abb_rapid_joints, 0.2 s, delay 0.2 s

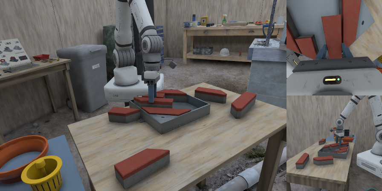R joints -35 13 130 -11 31 -42, 402 211 82, 14 -2 -99, 99 -8 14, 50. Torso joints 424. Base. Camera 1146 319 416, -90 -18 -39, -17 98 -7
MoveAbsJ [-34.8,12.7,130.4,-10.8,31.3,-41.5], vmax, fine, tool0;
g_MoveTo 49.8;
Set_torso [423.6];
Set_base [0.0,0.0,0.0];

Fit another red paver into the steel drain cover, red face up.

MoveAbsJ [-34.9,14.7,131.2,-12.9,28.2,-39.8], vmax, fine, tool0;
g_MoveTo 60.8;
